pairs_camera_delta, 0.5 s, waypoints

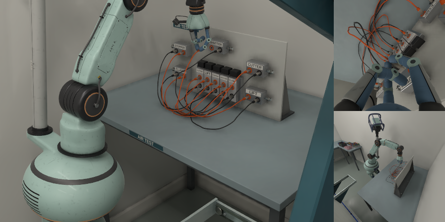R 133 -258 1722, 9 88 46, 71 -38 59, 14, tips 0 28 102, 9 1 142, -9 1 142. Base. Camera 778, -4 -90 -43

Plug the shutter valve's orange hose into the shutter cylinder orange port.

position x=+10 y=+5 z=+21 rotation rx=+0.7 ry=+0.0 rz=-0.1 grip=-14 thumb thumb_x=+0 thumb_y=+0 thumb_z=+0 index index_x=-12 index_y=-1 index_z=-6 middle middle_x=+12 middle_y=-1 middle_z=-6 | base forward=+0 left=+0 turn_left=+0.0
